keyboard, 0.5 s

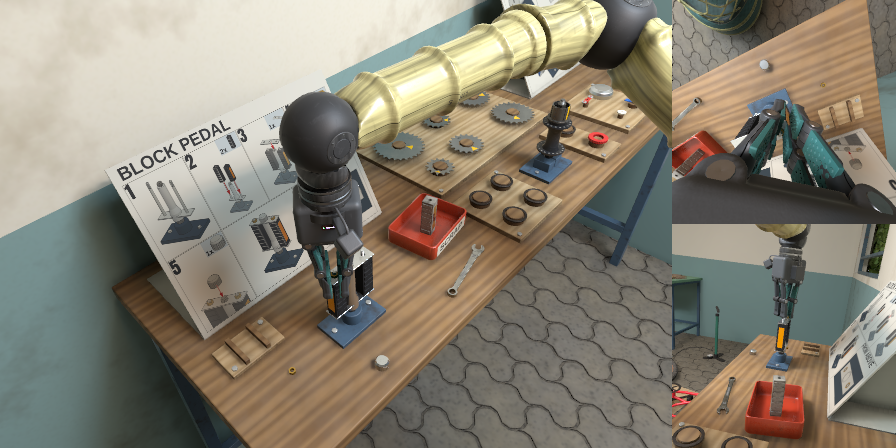R -33 520 478, 1 100 0, -100 1 -7, 9. Camera 667, -4 66 75, 100 6 0

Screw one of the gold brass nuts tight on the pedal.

> a9 w2 e30 x9
